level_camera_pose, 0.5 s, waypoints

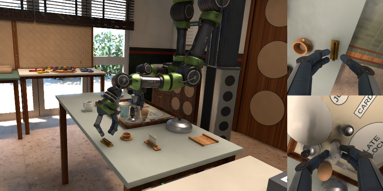R -17 376 1285, 0 100 0, 37 0 93, 24, tips 0 -22 145, 12 19 146, -12 20 147. L -145 389 928, 0 100 0, -76 0 -65, 26, tips 0 22 145, 12 -21 146, -12 -21 147. Base. Camera 448, 1 23 97, 100 -5 0
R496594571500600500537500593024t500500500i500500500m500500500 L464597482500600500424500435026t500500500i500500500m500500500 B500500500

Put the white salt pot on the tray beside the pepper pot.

R496599572500600500537500593009t500507498i500495498m500493498 Li500499500
